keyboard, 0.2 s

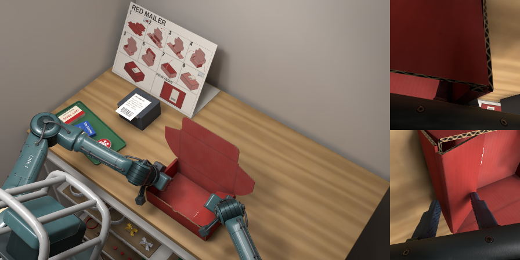R 95 1294 768, -7 84 54, -83 -35 43, 48. L -81 1329 908, 34 81 48, -79 -3 62, 10. Base. Camera 2141, 1 76 64, 100 -1 0

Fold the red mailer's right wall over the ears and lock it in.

R> a1 f4 k1 e2 l4 x1 L> x2
